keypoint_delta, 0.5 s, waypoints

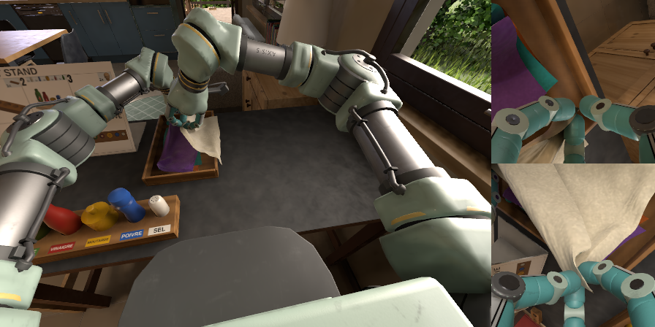R -174 295 419, -43 85 29, 2 33 -94, 0, tips 0 -1 139, 9 8 148, -7 6 147. L -226 383 631, 7 83 55, -24 -52 82, 5, tips 0 15 147, 8 -3 146, -8 -3 146. Base. Head -10 48. Camera 478, 0 75 66, 100 0 0

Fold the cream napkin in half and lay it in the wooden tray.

R501499499t500506496i494494496m504496498 L501500500501503496498498505t500499500i496500499m503501499 B500500500 E500500
